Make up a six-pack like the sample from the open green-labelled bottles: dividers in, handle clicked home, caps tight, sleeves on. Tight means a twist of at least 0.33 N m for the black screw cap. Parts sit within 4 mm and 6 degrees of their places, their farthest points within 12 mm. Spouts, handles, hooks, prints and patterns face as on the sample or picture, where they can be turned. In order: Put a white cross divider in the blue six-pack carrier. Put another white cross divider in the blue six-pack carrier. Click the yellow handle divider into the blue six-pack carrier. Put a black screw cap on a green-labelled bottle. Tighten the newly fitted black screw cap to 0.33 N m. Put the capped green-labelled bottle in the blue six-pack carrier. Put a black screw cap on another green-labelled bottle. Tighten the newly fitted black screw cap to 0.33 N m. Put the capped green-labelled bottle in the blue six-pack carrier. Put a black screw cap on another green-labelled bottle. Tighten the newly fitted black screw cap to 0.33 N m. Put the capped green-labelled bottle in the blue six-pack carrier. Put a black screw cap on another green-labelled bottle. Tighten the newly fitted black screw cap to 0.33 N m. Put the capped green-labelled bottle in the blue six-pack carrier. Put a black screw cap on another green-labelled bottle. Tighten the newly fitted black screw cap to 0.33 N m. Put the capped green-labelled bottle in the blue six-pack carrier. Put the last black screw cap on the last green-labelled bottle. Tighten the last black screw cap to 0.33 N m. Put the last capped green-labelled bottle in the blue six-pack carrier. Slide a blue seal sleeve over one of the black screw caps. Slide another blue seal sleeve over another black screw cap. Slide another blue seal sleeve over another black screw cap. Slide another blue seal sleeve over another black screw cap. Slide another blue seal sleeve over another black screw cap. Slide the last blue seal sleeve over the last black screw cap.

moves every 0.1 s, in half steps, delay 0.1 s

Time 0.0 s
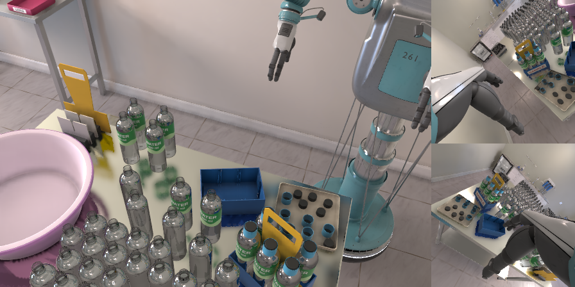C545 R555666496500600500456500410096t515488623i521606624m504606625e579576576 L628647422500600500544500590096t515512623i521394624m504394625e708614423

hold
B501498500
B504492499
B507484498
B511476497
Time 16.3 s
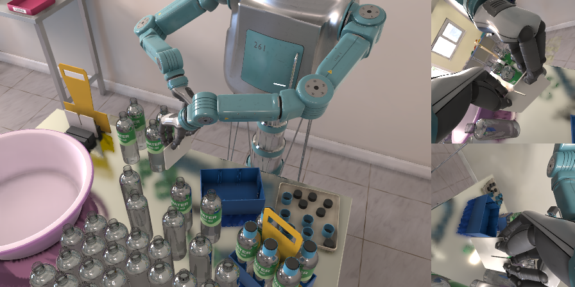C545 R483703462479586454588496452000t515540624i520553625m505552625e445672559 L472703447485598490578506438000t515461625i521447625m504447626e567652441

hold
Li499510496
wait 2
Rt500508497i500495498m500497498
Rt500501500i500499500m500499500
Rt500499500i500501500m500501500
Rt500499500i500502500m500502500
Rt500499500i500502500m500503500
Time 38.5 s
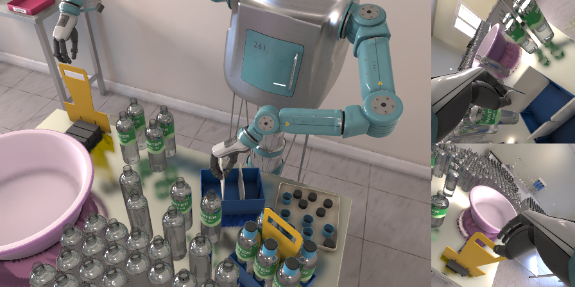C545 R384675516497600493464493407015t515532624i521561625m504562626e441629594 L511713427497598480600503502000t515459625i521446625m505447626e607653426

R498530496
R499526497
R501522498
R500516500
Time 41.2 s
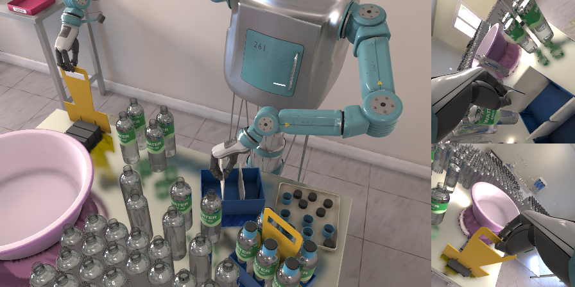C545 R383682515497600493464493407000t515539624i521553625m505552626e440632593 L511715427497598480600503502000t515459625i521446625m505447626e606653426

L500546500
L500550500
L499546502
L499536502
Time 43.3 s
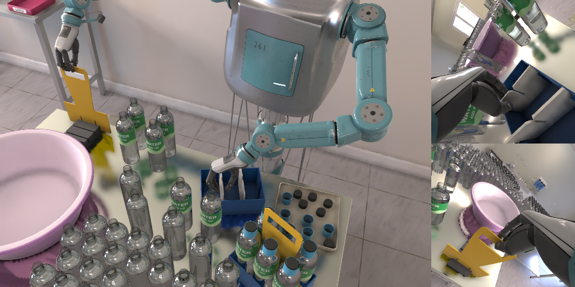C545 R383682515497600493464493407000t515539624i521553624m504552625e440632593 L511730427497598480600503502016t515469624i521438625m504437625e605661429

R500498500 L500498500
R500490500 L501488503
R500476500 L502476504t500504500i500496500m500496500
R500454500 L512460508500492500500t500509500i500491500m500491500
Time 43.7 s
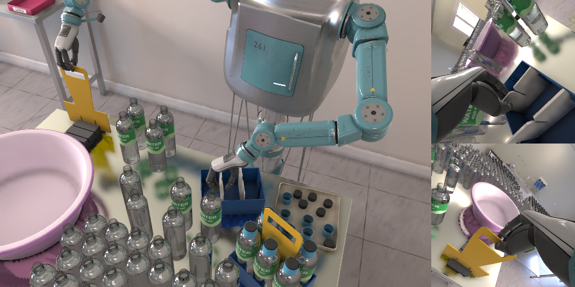C545 R383680515497600493464493407000t515539624i521553624m504552625e440632593 L511727427497598480600503502018t515470624i521437625m504436625e606660429

R502432497 L522450510503484499500
R512412489500498500500 L535450508506474502500
R524404477500496500500 L546460506508468503500
R537408464502492501500 L561476505508466503500e552498500
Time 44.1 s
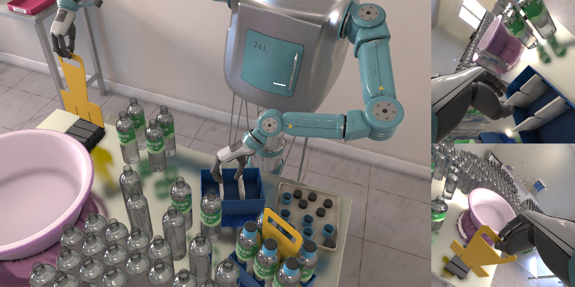C545 R386663513497600493465493407000t516539624i522554625m504551625e439634591 L518717429499599483598504519034t515477624i521429625m504428625e613659428

R549416453502490501500 L572490503506466502500
R555420447500488500500 L584504499506464502500
R558420447500488500500 L592514497508464503500
R560422446500488500500 L598520496508466503500
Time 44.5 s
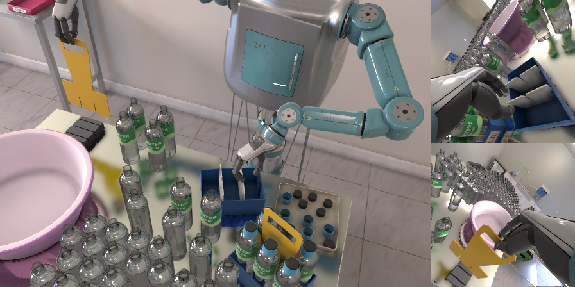C545 R397646503497600493473493404000t516539624i522554625m504551625e435639578 L535717430501599488590504544034t515478624i521429625m504428625e628660430

R562426444500488500500 L598522496506466502500
R567432443500488500500 L595526496506464502500
R573440442500490500500 L590532496508464503500e567490529
R576450440500490500500 L589536495508466503500
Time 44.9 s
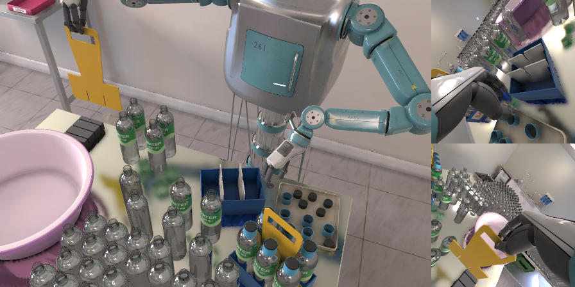C545 R411632490498600493480493402000t516539624i522554625m504551625e433637563 L555723429501600494575503566034t515478624i521429625m504428625e644659436

R581460440498490499500 L584538494506466502500
R585470441498490499500 L580540494506468502500
R588480440500492500500t499510496e504484448 L573536494506470502500
R593488440501492498500e505480458 L554528494504478500500
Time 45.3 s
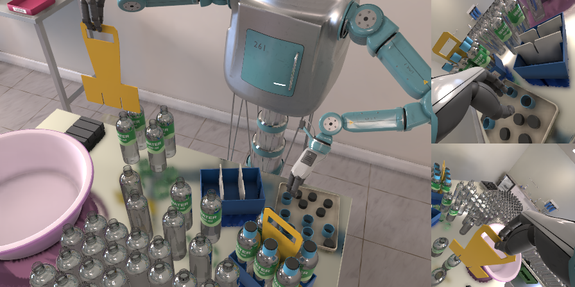C545 R429625478498600493487493401000t516539624i522554625m504551625e434634550 L572731428500600499558501582034t515478624i521429625m504428625e655657442

R594496441499492497500 L533516497503486499500
R593504443498492499500 L514508500
R594510446500494500500 L504502500500498500500
R594516449500494500500
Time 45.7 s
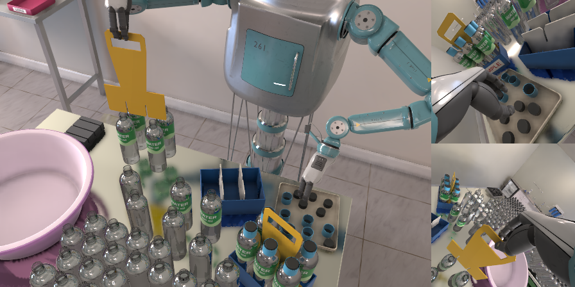C545 R449625466499600493492493401000t516539624i522554625m504551624e436632539 L577733428500600500552500585034t515478624i521429625m504428625e657656444

R595522451498494499500 L500500500
R594528453498492499500
R595534456500492500500
R593540458500494500500
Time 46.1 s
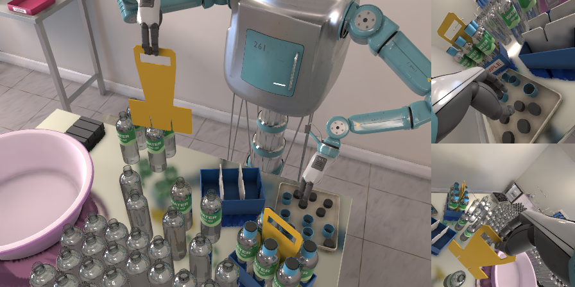C545 R469631456499600493497493400000t516539624i522554625m504551624e441634527 L577733428500600500552500585034t515478624i521429625m504428625e657656444

R592542459500494500500
R591544461498494499500
R591546461498494499500
R591548461500494500500
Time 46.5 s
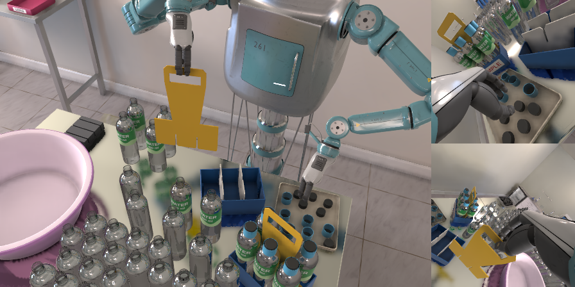C545 R488641447499600493501493400000t516539624i522554625m504551624e448638516 L577733428500600500552500585034t515478624i521429625m504428625e657656444

R592548464500494500500
R590546463500494500500
R587544463498492499500
R578540467
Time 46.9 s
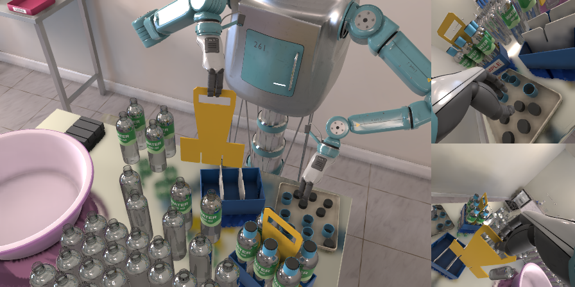C545 R508651439500600493506493400000t516539624i522554625m504551624e458642506 L577733428500600500552500585034t515478624i521429625m504428625e657656444

R566534475500496500500
R546522484500496500500e525502480
R526512488
R512506493
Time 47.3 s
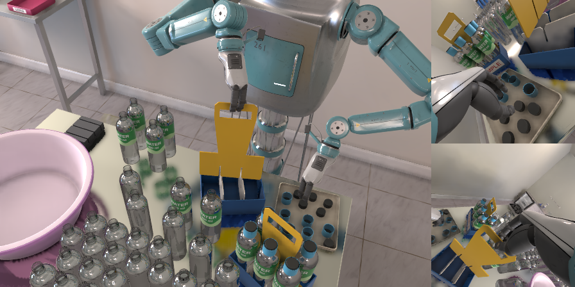C545 R518656435500600493509493401000t516539624i522554625m504551624e464644501 L577733428500600500552500585034t515478624i521429625m504428625e657657444

R503502499
hold
hold
hold
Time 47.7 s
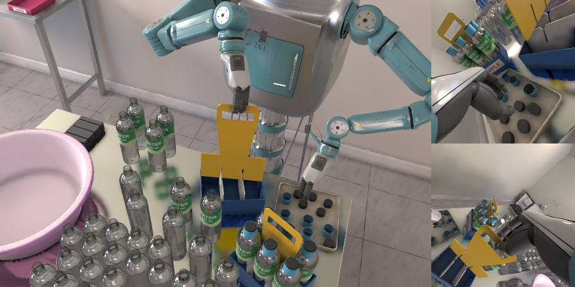C545 R519656435500600493509493401000t516539624i522554625m504551624e464644501 L577733428500600500552500585034t515478624i521429625m504428625e657656444

hold
hold
R501502503500492500500t498510497
R503506507500482500500
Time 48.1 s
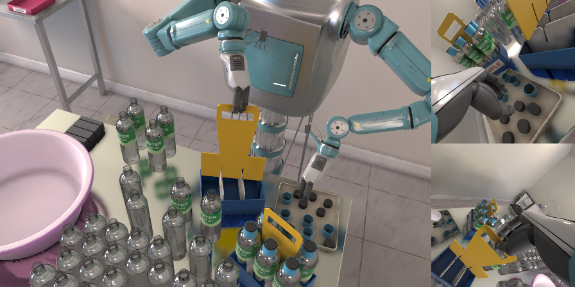C545 R519656435500600493511493401000t515539624i522554625m504551624e464644501 L577733428500600500552500585034t515478624i521429625m504428625e657656444

R502510508500480500500
R502514508500482500500
R501518506500488500500
R501524503
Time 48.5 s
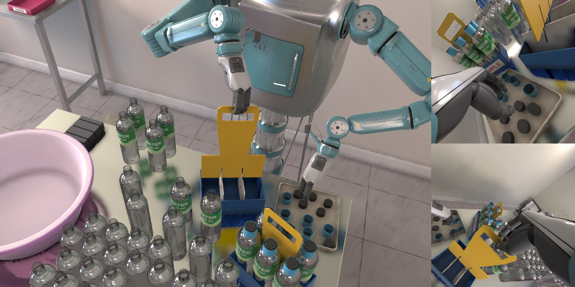C545 R519660436501600493523493403000t515539624i522554625m504551624e462647503 L577733428500600500552500585034t515478624i521429625m504428625e657656444

R500524500
R500522500
hold
R500504500
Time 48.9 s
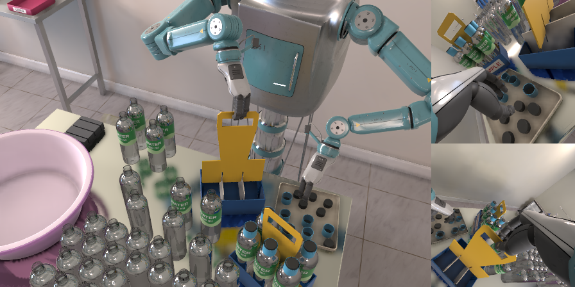C545 R519664436501600493523493403000t515539624i522554625m504551624e462650504 L577733428500600500552500585034t515478624i521429625m504428625e657656444

hold
hold
hold
hold
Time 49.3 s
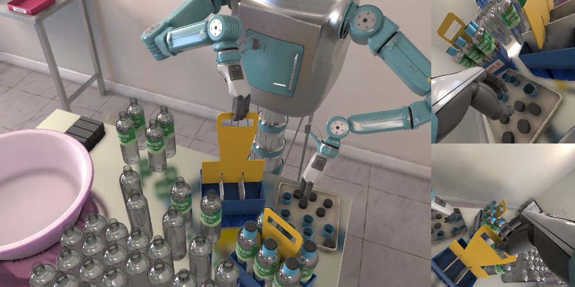C545 R519664436501600493523493403000t515539624i522554625m504551624e462650504 L577733428500600500552500585034t515478624i521429625m504428625e657656444

R500500500
R501502498
R501506498
R501508498
R501510498500502500500
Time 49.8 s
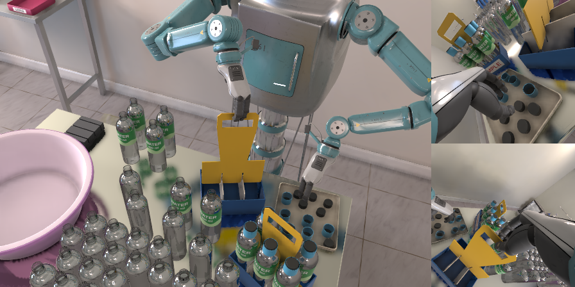C545 R519665436501600493523493403000t515539624i522554625m504551624e462650504 L577733428500600500552500585034t515478624i521429625m504428625e657656444

R500510500
R500510500
R500510500
hold
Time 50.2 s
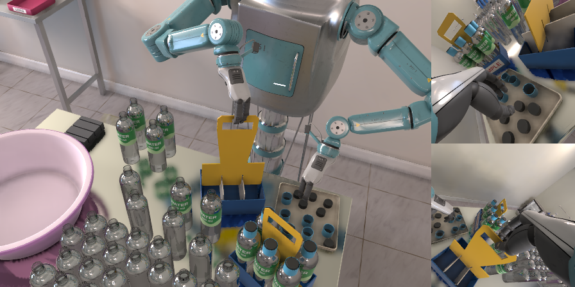C545 R519667436501600493522493403000t515539624i522554625m504551624e462652505 L577733428500600500552500585034t515478624i521429625m504428625e657656444

R500502500
hold
hold
R498510499
R498522496
